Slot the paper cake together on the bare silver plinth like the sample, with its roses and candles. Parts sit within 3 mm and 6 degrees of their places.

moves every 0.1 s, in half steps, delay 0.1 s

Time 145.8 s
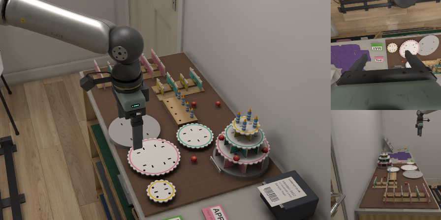C538 R481669444500600500464500593110e394599464

hold
B500503500
B500510500
B500521500
B500531500
B500540500
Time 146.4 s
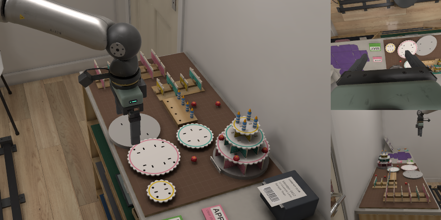C538 R478669451500600500464500593110e391599472

B500548501
B500555501
B500561501
B500564500
B500566500
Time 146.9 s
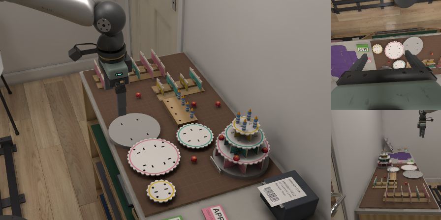C538 R467669481500600500464500593110e380599501

B500566500
B500565501
B500563501
B500559500
B500553500
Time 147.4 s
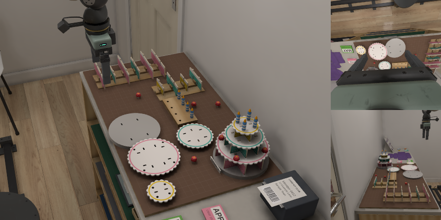C538 R454669514500600500464500593110e367599534

B500545501
B500537501
B500528500
B500518500
B500508500
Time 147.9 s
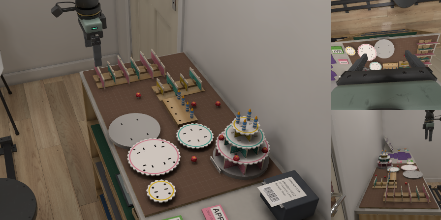C538 R448669532500600500464500593110e360599552

hold
hold
R497512521500504500500 B500500500
R494524543500508500500
R493536562500518500500
